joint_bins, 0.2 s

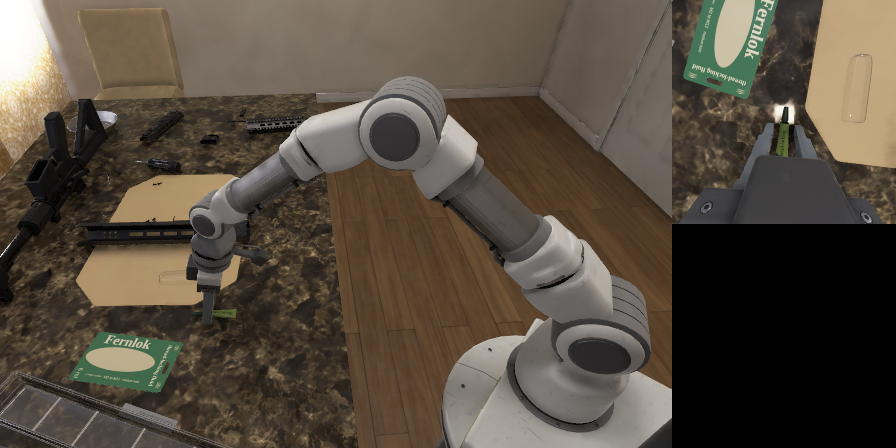R joints -15 47 7 85 0 37 -25, 586 234 929, 16 16 -97, 71 -71 0, 29. Torso joints 328. Camera 68 470 1594, 49 -58 -65, -77 -64 0

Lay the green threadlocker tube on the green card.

128 129 128 128 128 127 128 84 128
